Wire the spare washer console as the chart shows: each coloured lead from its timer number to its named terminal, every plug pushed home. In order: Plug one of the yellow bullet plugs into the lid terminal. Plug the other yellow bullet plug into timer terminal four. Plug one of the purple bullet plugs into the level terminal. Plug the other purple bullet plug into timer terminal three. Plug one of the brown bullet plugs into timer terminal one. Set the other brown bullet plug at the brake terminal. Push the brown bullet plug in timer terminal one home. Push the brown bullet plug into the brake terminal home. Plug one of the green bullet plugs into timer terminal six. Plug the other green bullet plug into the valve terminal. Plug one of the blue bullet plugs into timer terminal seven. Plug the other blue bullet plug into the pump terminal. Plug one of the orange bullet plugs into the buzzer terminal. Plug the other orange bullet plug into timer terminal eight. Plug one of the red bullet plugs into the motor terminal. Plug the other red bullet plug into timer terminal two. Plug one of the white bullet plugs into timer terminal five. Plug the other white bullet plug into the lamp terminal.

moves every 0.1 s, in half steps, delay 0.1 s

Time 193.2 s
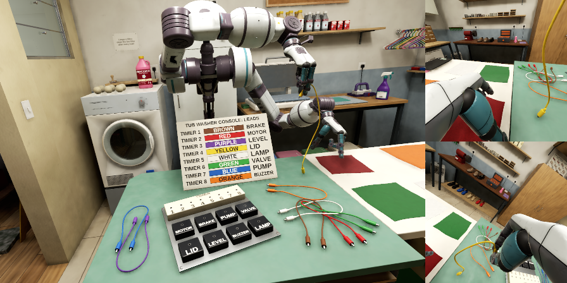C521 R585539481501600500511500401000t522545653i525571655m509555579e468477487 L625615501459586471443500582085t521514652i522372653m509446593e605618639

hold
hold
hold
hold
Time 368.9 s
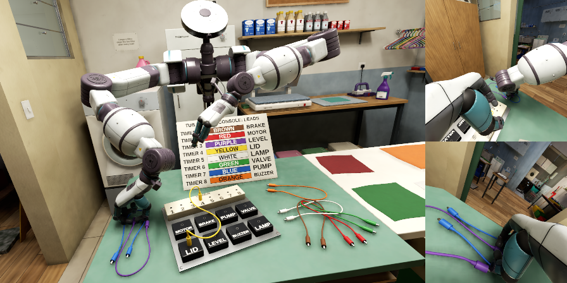C521 R421635416500600500401500489000t524545633i527572634m509556579e377528490 L481575450454587519538500593016t522467653i523417655m509446593e616500514

R500472494502492500500t500504498i500496498
R503458490502488500500t500503499i500498499
R503442488502484500500m500500501e490464505
R503418482502478500500m500500502e485450509
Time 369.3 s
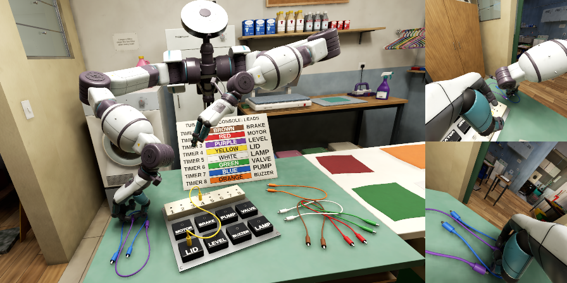C521 R421630414500600501401500484000t524545633i527572635m509556579e376525491 L481575450454587519538500593017t522468653i523416655m509446593e616500514

R503398478504472500500i501497499e479442515
R501390480506470500500t501504498i501496498e477442517
R501388482504468500500i501495498m500500499e477442519
R503386480504466502500t501505498e477446521
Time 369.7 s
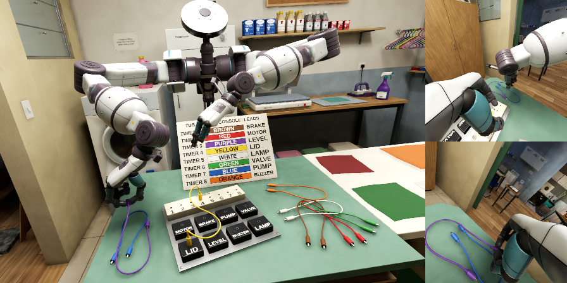C521 R422609410499600504406500465000t524545633i527573635m509556581e372513494 L481575450454587519538500593017t522468653i523416655m509446593e616500514

R503384480504466502500t501506498i501494498e481446521
R503388482504468502500t501507497i501494497m500500499e483448521
R503384480504468502500e485450521
R503388482506466502500e487452521
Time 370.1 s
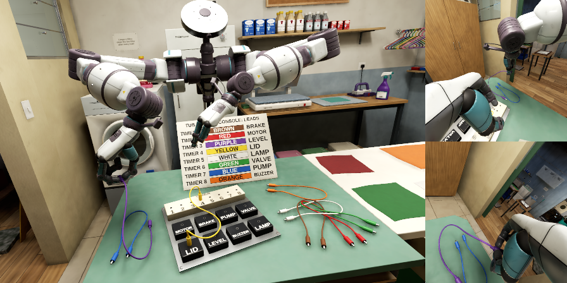C521 R422584406496600506418500442000t524545633i527572635m509556579e367501499 L481575450454587519538500593017t522468653i523416655m509446593e616500514

R503386482504466502500e487456521
R503384482502468502500i501493497e489456521
R501388484504466502500e491456522
R501386488504464502500e493458520
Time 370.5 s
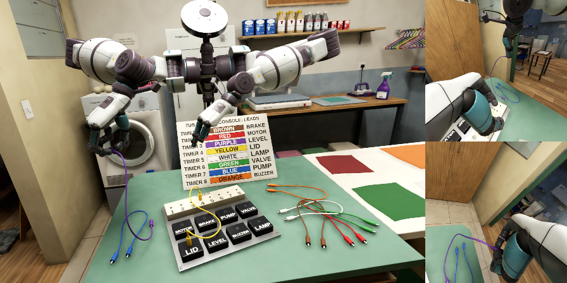C521 R423559403492599507435500424000t524545633i527572635m509556579e365491503 L481575450454587519538500593017t522468653i523416655m509446593e616500514

R502382494502462504500e489464523
R500386502502458504500e485466527
R497386514502454504500e476468535
R496390532502448506500e466474544
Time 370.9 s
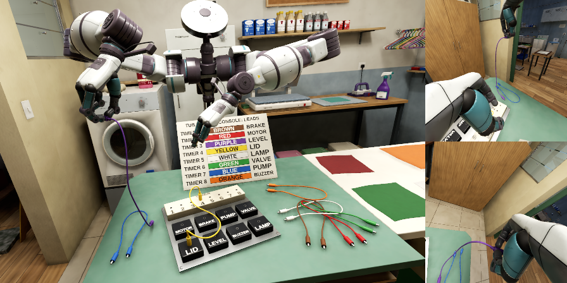C521 R423534401486599507460501408000t524545633i527572635m509556579e362483508 L481575450454587519538500593017t522468653i523416655m509446593e616500514

R493406554502442506500e451486555
R488428579500440506500
R483454601500442506500 L496498500
R480486613500446506500 L482508501
